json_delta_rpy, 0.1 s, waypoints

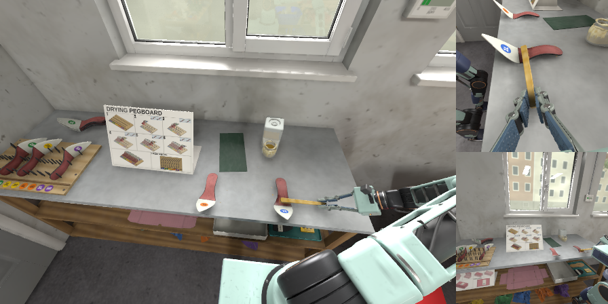R 389 -220 30, 15 76 -63, 97 0 24, 13. Base. Head 6 49. Camera -2 143 763, 66 7 -75, 10 -99 0

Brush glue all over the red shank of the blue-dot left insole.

{"arm": {"position": {"x": 0.1, "y": 0.6, "z": -0.1}, "rotation": {"roll": -0.1, "pitch": 0.0, "yaw": 0.0}, "grip": 0.07}, "base": {"forward": 0.0, "left": -0.2, "turn_left": 0.0}, "head": {"pan": -0.2, "tilt": -0.1}}
